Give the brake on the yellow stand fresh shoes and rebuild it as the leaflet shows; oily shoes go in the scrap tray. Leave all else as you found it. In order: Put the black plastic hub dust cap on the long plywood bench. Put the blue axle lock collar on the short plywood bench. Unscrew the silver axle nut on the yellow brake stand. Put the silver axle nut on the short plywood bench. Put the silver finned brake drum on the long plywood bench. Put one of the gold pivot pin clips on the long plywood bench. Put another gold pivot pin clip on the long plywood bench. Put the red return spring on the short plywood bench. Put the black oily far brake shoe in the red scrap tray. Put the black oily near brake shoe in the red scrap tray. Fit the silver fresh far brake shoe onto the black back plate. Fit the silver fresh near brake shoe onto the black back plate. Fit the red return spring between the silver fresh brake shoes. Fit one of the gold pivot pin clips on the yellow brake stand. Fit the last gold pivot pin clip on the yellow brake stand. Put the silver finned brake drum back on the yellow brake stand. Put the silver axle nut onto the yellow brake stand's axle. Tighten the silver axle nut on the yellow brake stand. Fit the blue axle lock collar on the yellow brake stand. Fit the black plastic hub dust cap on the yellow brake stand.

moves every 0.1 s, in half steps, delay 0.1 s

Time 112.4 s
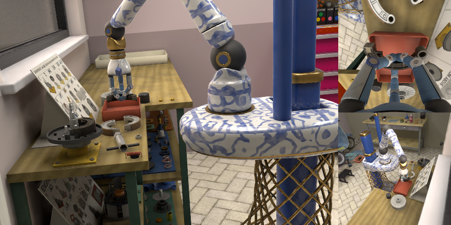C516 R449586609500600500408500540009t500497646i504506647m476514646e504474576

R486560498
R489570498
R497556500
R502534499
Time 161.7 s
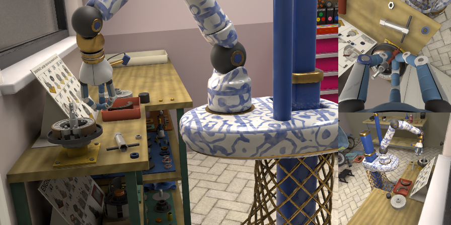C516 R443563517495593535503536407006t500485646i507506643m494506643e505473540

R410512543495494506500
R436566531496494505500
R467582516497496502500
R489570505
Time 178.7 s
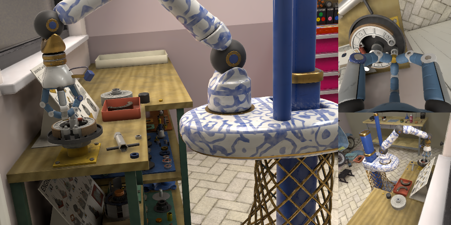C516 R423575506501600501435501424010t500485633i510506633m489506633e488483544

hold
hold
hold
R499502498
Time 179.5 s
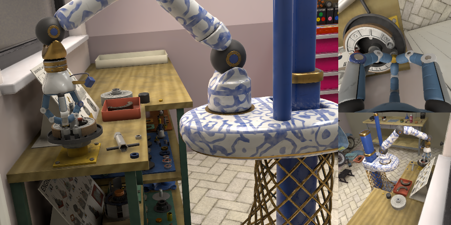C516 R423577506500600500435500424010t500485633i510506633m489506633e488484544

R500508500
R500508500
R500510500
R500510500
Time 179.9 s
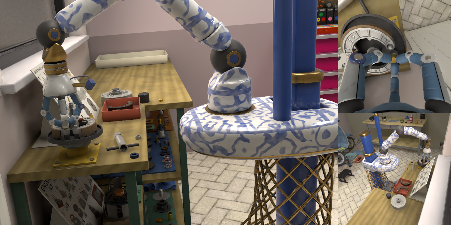C516 R423579506500600500435500424010t500485633i510506633m489506633e487484544

R500514500
R500520500
R501524502
R501530502t500520485i476487477m524487477
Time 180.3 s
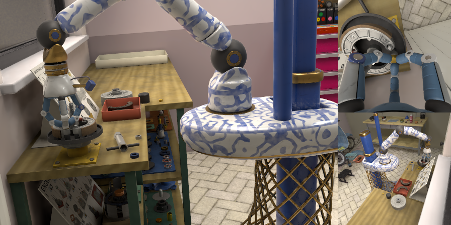C516 R423579506500600500435500424011t500485632i511506632m489506632e487485544

R500532500
R500534500
hold
R500532500
hold
R500530500
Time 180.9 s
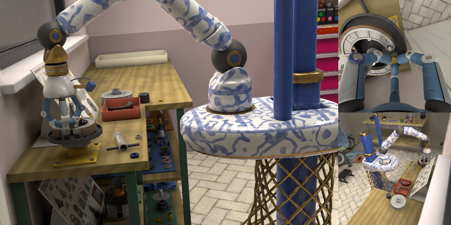C516 R423579506499600500435499424011t500485631i511506631m489507631e487485544

R500516500
R500502500
R500500500
R500500500
hold
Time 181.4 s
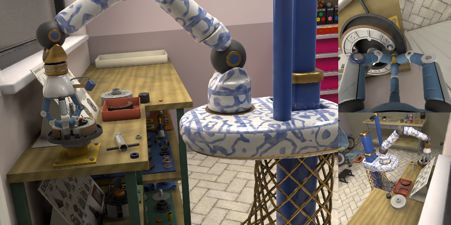C516 R423579506500600500435500424010t500485633i510506632m489507632e487485544

hold
R500500500500504500500t500510493i486492489m514492489
R500500500500508500500t500500499i499500500m501500500
R500500500500510500500t500499500i501500500m499500500
R500500500500510500500t500498500i501501500m498501500
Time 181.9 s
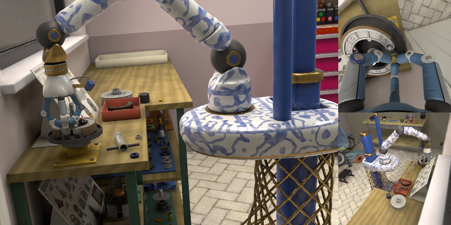C516 R423579506500600500431500427011t500485632i511506633m489507633e487485544

R500500500500510500500t500497500i502502500m497501500
R500496500500508500500t500496500i503502500m497502500
R501470502500506500500t500494500i507504500m494503500
R503440508t500496500m495503500
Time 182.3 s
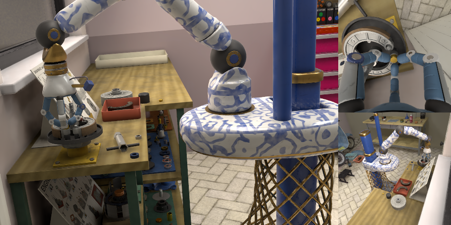C516 R423577506501600500427500432019t500481633i514508633m485509632e488484544

R515422538500504500500
R527422572500508500500
R537442602500510500500
R545466620500512500500
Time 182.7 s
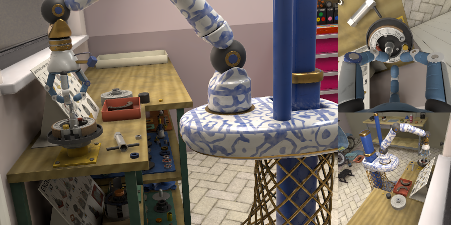C516 R428561520499600500424499435027t500478633i518511633m482511633e499474551

R547488626502512499500
R548500628500512497500
R548508631500514497500
R548514628502514499500
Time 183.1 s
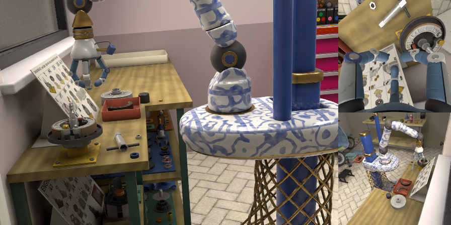C516 R438560547500600499418499443027t500478633i518511633m482511633e513467559

R548518628502514499500
R548522628502516499500
R547526626502516499500
R548528624502514499500
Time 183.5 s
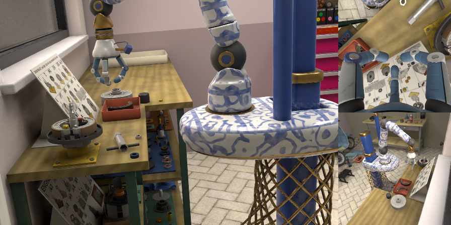C516 R449565574500600500412499452027t500478633i518511633m482511633e520465563

R546528622502514499500
R547532626502516499500
R549534625502516499500
R546536622502516499500
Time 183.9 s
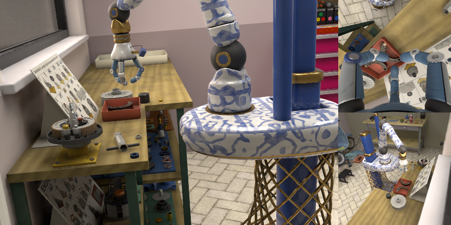C516 R459572601500600499407500462027t500478633i518511633m482511633e520466570

R545538620502514499500
R544538622503514500500
R546540622503514500500e481524563
R544542619503512500500
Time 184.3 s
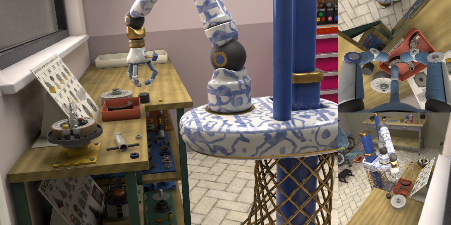C516 R469580627500600500404500473027t500478633i518511633m482511633e516470581

R544548619500512500500
R543550617500512500500
R539552612503510500500
R536552600503508500500
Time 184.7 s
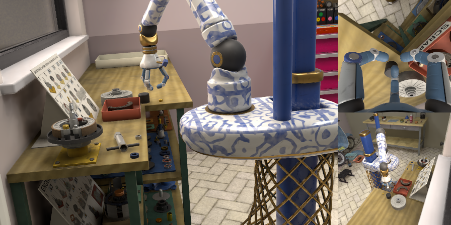C516 R478591652500600499402500481027t500478633i518511633m482511633e512479598

R525552568503506500500
R513548538
R502530513
hold
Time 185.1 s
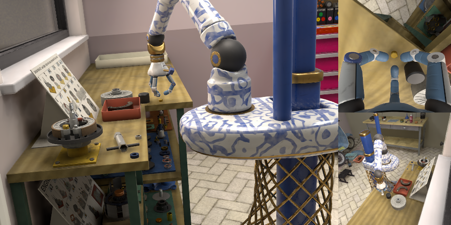C516 R482601662500600499401500484027t500478633i518511633m482511633e511486607

hold
hold
R498500501
hold
R500510500
